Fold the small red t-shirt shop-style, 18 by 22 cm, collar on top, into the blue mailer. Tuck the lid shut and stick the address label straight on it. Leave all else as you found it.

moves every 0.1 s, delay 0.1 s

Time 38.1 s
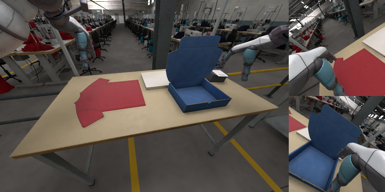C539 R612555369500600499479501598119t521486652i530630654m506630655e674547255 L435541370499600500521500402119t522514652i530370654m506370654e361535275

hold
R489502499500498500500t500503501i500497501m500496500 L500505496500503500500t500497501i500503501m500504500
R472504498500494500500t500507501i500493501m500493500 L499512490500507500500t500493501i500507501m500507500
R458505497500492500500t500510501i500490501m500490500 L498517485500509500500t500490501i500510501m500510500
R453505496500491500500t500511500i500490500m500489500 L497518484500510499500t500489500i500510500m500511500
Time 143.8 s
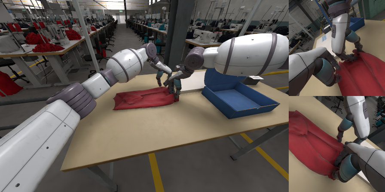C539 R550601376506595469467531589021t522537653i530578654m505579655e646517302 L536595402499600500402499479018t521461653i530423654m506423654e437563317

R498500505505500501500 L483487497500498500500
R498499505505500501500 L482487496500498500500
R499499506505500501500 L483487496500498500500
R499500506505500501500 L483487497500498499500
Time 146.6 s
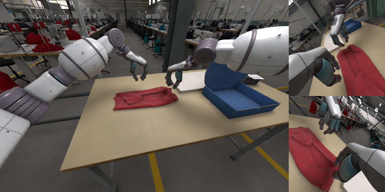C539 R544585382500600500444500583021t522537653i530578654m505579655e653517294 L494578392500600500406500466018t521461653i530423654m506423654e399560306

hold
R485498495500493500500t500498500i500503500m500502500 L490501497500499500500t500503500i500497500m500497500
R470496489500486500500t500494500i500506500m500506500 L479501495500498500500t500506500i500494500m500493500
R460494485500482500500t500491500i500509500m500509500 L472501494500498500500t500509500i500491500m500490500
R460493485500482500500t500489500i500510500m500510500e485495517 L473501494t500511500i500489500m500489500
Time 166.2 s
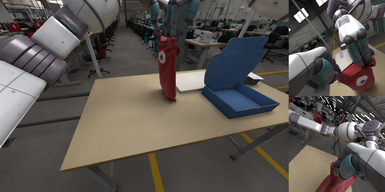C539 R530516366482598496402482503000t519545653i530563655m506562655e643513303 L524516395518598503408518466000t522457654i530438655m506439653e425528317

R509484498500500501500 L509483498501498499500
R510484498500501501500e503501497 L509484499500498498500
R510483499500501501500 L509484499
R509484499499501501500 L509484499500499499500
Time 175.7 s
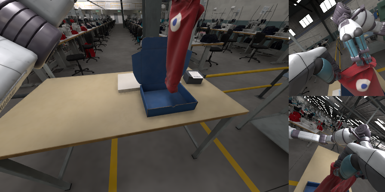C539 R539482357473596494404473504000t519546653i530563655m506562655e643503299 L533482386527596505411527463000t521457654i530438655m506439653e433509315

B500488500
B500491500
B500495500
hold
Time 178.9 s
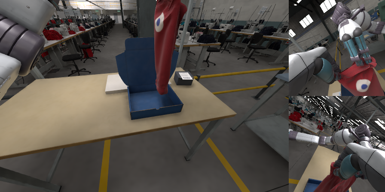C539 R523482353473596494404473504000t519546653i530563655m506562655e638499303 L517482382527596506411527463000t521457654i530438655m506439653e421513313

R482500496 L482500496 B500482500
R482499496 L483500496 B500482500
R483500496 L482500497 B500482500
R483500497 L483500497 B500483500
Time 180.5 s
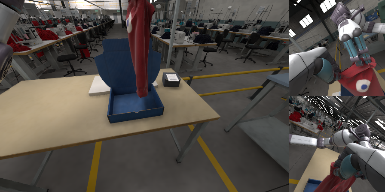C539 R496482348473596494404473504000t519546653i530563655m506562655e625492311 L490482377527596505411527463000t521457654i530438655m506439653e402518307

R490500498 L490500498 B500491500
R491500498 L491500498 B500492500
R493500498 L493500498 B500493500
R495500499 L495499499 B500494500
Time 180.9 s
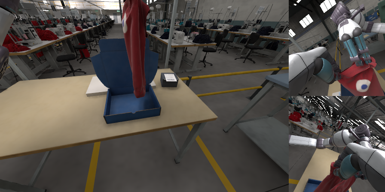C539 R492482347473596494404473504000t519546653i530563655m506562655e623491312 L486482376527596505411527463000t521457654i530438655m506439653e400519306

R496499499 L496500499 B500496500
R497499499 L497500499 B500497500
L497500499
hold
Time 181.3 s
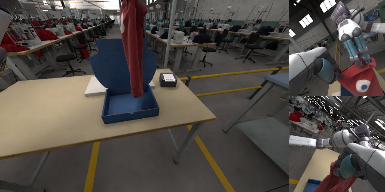C539 R490482347473596494404473504000t519546653i530563655m506562655e621490312 L485482375527596505411527463000t521457654i530438655m506439653e399519305

hold
hold
hold
hold
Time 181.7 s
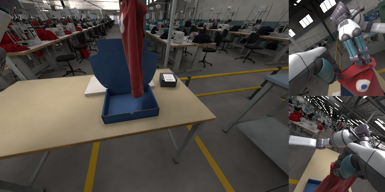C539 R490482346473596494404473504000t519546653i530563655m506562655e621490312 L484482375527596505411527463000t521457654i530438655m506439653e399519305

hold
hold
hold
hold
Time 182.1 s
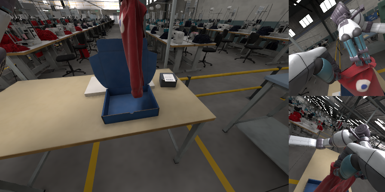C539 R490482346473596494404473504000t519546653i530563655m506562655e621490312 L484482375527596505411527463000t521457654i530438655m506439653e399519305

hold
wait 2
R503504501 L504504501
R507509503500500499500 L508508503500499501500
R510511504 L510511504
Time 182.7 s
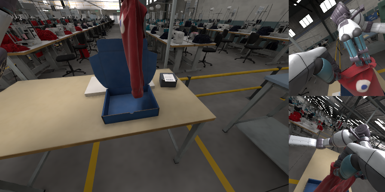C539 R491483347473596494404474504000t519546653i530563655m506562655e622490312 L485483376527596505411527463000t521457654i530438655m506439653e399519305

R510511504500500499500 L510511504499499501500
R509511503 L510511504499499501500
R508511503501500498500 L510510503500499501500
R509510503 L509510503500498501500
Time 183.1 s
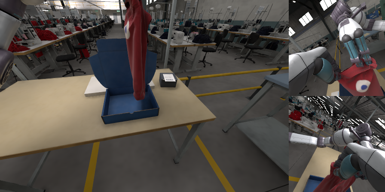C539 R495488348474597495403475504000t519546653i530563655m506562655e625493311 L489488377525597505411525461000t521457654i530438655m506439653e400521306

R509510503500500498500 L509510503
R507512503 L507511503500499501500
R504514502 L505513502500500501500
R503514501500500499500 L503514501500500501500
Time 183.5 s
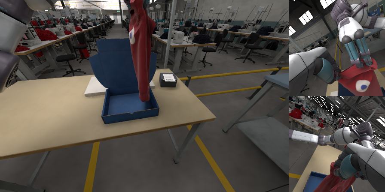C539 R498492350477597495403477504000t519546653i530563655m506562655e627495310 L493492379523597505412523460000t521457654i530438655m506438653e401523307

R503514500 L503514500
R503513500501500499500 L503514500
R503513500 L503513501500500501500
R504511501500500499500 L505511501
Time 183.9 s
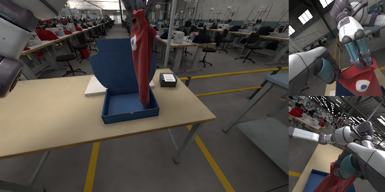C539 R499498350478597496403478504000t519546653i530563655m506562655e629497310 L494498379523597505411523460000t521457654i530438655m506438653e401527307

R507509502 L507508501
R508507502 L508507502e503500502
R508506501e505507499 L508507502499500501500e502499501
R507506501500500499500e503506500 L507507501
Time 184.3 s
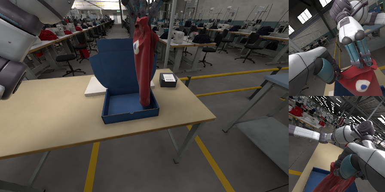C539 R502502351478598495402478504000t519546653i530563655m506562655e632499309 L497502379522598505411522460000t521457654i530438655m506439653e401529308

R507507501 L507507501
R507507501 L507506502
R506507501500500499500 L506507502500500501500
R501507501 L501507500
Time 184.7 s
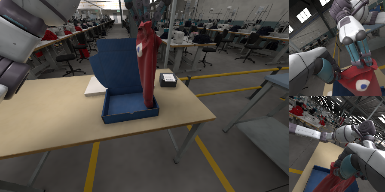C539 R505505351479598495402479504000t519546653i530563655m506562655e634501308 L500505380521598504411521460000t521457654i530438655m506439653e403529309

R495507499 L495507499
R490508498500500499500 L490508498
R489507498 L489507498500500501500
R490507498501500499500 L490507498
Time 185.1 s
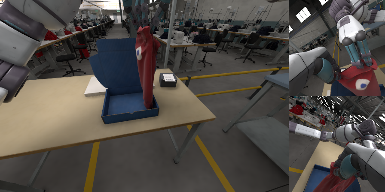C539 R503508351481598495402481504000t519546653i530563655m506562655e633502309 L497508379520598504411520460000t521457654i530438655m506439653e401531308

R491507498 L492507498
R491507498 L492507498
R491506498500500499500 L491506499500500501500
R491506498 L491506499
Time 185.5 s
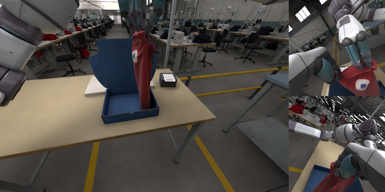C539 R499511350481598496402481504000t519546653i530563655m506562655e631501310 L494511379519598504411519460000t521457654i530438655m506439653e398534307

R491505498 L492506498
R491506498 L492506498499500501500
R491506498 L491506498
R491506498500500499500 L491506498
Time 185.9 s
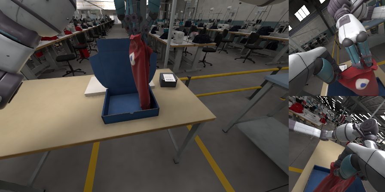C539 R495513349482598496402482504000t519546653i530563655m506562655e630500311 L490513378518598504410518459000t521457654i530438655m506439653e396536305

R491506498 L490507498500500501500
R489507498e495502505 L490508498
R489510498e494503506 L489509498
R489511498501500499500e494503506 L489510498500500501500
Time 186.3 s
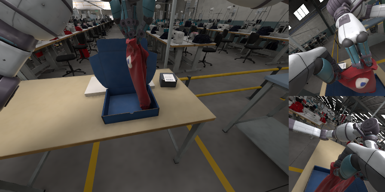C539 R491516348483598496401483504000t519545653i530563655m506562655e627500313 L486516377517599504410517459000t521457654i530438655m506439653e393538304

R488511498e493500505 L488511498
R487511497 L489512497
R488510497 L489511498e490504494
R493507498 L493506499e493502495
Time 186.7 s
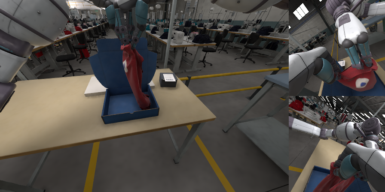C539 R486521347484599497401484504000t519545653i530563655m506562655e625500315 L481521376516599504410516459000t521457654i530438655m506439653e389541301

hold
R501500500500500500500 L501500499499501501500
hold
hold
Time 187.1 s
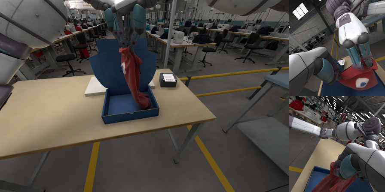C539 R485522347484599497401484504000t519545653i530563655m506562655e624501316 L480522376515599503410515460000t521457654i530438655m506439653e387542300

hold
hold
hold
hold
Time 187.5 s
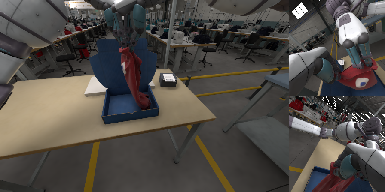C539 R485522347484599497401484504000t519545653i530563655m506562655e624501316 L480522376515599503410515460000t521457654i530438655m506439653e388542300

hold
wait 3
R496504499500500499500 L496505499
R491509499 L492510499
R488512498500500498500 L488513499500499501500
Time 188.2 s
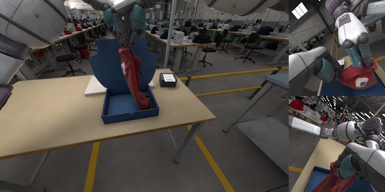C539 R484523347485599497401485504000t519545653i530563655m506562655e623500316 L479523375515599503410515460000t521457654i530438655m506439653e387542300

R487512498 L488512498
R488512497500500499500 L489512498500500501500
R490512498500500499500 L490511498500500502500
R490512498501500498500 L489512498
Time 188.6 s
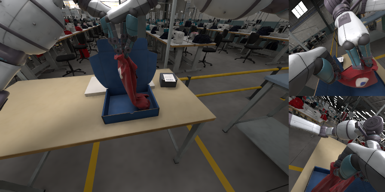C539 R480529346487599497401487504000t519545653i530563655m506562655e620500318 L474529375514599503410514459000t521457654i530438655m506439653e384546298

R489511498 L489512498
R488511497500500499500 L488512498500500501500
R488512497500500499500 L489511498500500502500
R489512498 L490512498499499502500
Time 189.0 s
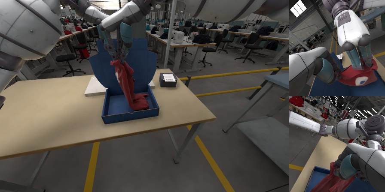C539 R475533345489599497401489504000t519545653i530563655m506562655e616499320 L470533374512599503410512459000t521457654i530438655m506439653e381548295

R489512498501500499500 L490512498t504464486
R489512498500500498500e490503507 L490512498499499501500
R489512497e488502507 L490512498500499502500
R489512498500500499500 L489512498500499502500
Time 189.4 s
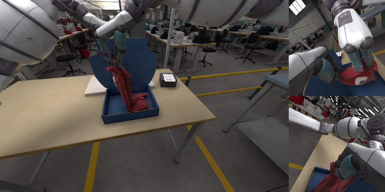C539 R470538344491600498400491504000t519545653i530563655m506562655e612499322 L465538373510600502410510458000t521457654i530437655m506438653e378551292

R489511498501500499500 L489512497e490503491
R489512498501500498500 L490512497499499501500
R488512497 L489512498499499502500
R489512498500500499500 L489512498
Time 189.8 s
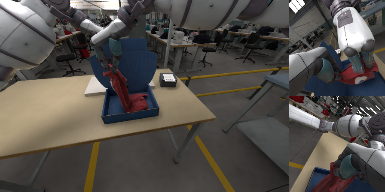C539 R466543343493600498400493504000t519545653i530563655m506562655e608498324 L461543372508600502410508456000t521457654i530437655m506438653e374553289

R489513498500500499500 L489512498500499501500
R488513498501500498500 L489512498500499502500
R488512497 L489513498
R488512497501500499500 L489513497499499502500
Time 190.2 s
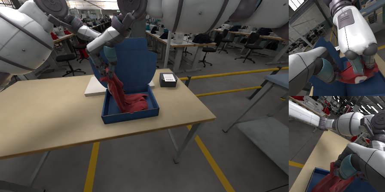C539 R461549342495600499400496504000t519545653i530563655m506562655e603498326 L456548371505600502411505455000t521457654i530437655m506438653e371555286

R489512498500500499500 L490512498
R493508499 L493507499
hold
hold
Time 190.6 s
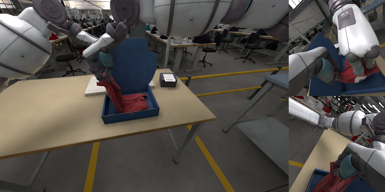C539 R458553341497600499400497504000t519545653i530563655m506562655e599497328 L453553370504600501411504454000t521457654i530437655m506438653e369557283

hold
hold
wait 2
R498503499500500501500 L498503499500500502500
R496506499499500502500 L497506499500500505500
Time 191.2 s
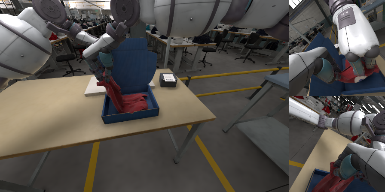C539 R458553341496600499400496504000t519545653i530563655m506562655e599497328 L453553370504600501411504454000t521457654i530437655m506438653e369557283

R495508499499500503500 L495507499499499506500
R495507499499500504500 L495507499499499505500
R495508499500500504500 L495508499499500505500
R495508498500500503500 L496508499499500505500
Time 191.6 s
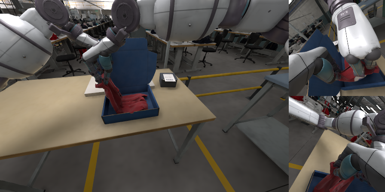C539 R456555341492600498400493504000t519545653i530563655m506562655e599499328 L450555370497600500412497453000t521457654i530437655m506438653e368556283

R495508498499500503500 L496507499499500505500
R495507499499500504500e501513504 L496507499499499505500
R497508500 L497508499499500504500
R500509500500500502500 L499509500
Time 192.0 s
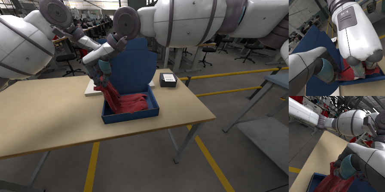C539 R453558340488599497401488504000t519545653i530563655m506562655e599503330 L448558369490599498412490453000t521457654i530437655m506438653e369555283

R501508500 L500509500500500501500
R501508500500500501500 L501508500500500501500
R504506501500499501500 L505505501500500501500
R509504502 L509504502500500501500
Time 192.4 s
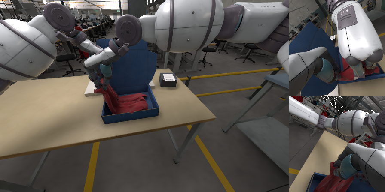C539 R453562340486599497401486504000t519545653i530563655m506562655e600505330 L448562369488599498412488453000t521457654i530437655m506438653e369556283

R512503502499500501500 L511503502e504496505
R512503502 L511502502500500501500
R510503502500500501500 L510502502
R510502502 L511503502
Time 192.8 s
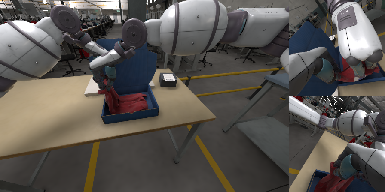C539 R457563341484599496401485503000t519545653i530563655m506562655e604508329 L452563370486599498413487453000t521457654i530437655m506438653e370555285

R512503503500500501500 L512504502500500501500
R513504503 L513504503
R514504503499500502500 L513504503500499502500
R514504502499500502500 L514503503
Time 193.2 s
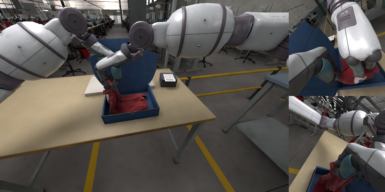C539 R462565342483598497401483503000t519545653i530563655m506562655e609510328 L457565371485599498413486453000t521457654i530437655m506438653e373556287

R514504503499500502500 L514503503500499501500
R514504503500500502500 L513503503500499501500
R514504503 L513504503500500502500
R513504502500500501500 L514504502500500502500
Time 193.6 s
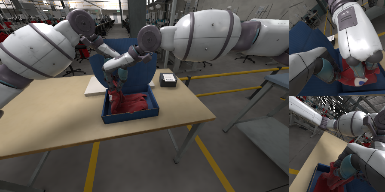C539 R467566343480598496402480504000t519545653i530563655m506562655e615514325 L462566372483599497414484452000t521457654i530437655m506438653e376556291

R513505502499500502500 L513505502
R512507502499500502500 L511506502500499502500
R511508502499500502500 L511507503
R511507503500500502500 L511507502499500502500
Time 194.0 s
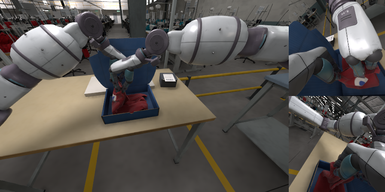C539 R473568344477597495403478504000t519546653i530563655m506562655e621518323 L467568373481598497414482451000t521457654i530437655m506438653e380556294

R511507503499500503500 L510508502499500502500
R511507503e513516495 L511507502500499502500
R511508502499500502500e513514494 L512507503500499502500
R511508502500500502500e513512493 L511507503
